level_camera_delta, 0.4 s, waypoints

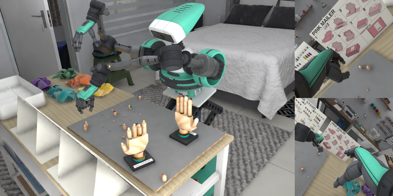R -335 319 1309, -1 100 1, -72 0 -69, 96, tips 15 -12 123, 21 106 124, 4 106 125, -13 107 122, -28 104 102. L -333 571 1075, -4 100 -3, 85 5 53, 17, tips 15 -24 124, 15 -70 126, 6 -43 74, -10 -40 66, -22 -39 60. Base. Camera 1512, -3 44 90, 100 6 0

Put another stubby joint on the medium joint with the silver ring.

R500500500 L472553519500469502501t500500500i500500500m500500500r500500500l500500500 B500500500
